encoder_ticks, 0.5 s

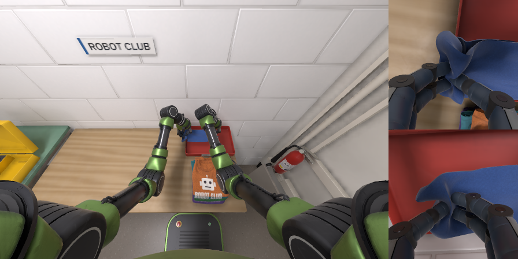R joints -18 28 81 -43 -112 -89, 623 -120 142, 7 1 -100, -5 100 0, 0, tips 0 -12 145, 12 6 146, -12 5 146. L joints -9 25 87 38 -96 110, 620 63 142, 7 0 -100, 4 -100 0, 0, tips 0 5 144, 12 -10 147, -12 -9 146. Torso joints 657. Base. Head 0 52. Camera 112 -2 855, 61 0 -79, 0 -100 0
1840,2372,2973,1559,778,1041,0,0,-12,145,12,6,146,-12,5,146,1940,2333,3035,2486,951,3301,0,0,5,144,12,-10,147,-12,-9,146,657,0,0,2048,2049,2640

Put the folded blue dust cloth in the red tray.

1839,2372,2974,1558,777,1041,0,0,6,136,12,-7,140,-12,-8,140,1941,2332,3037,2487,951,3300,0,0,-10,136,12,4,140,-12,2,141,657,28,-67,2048,2049,2640
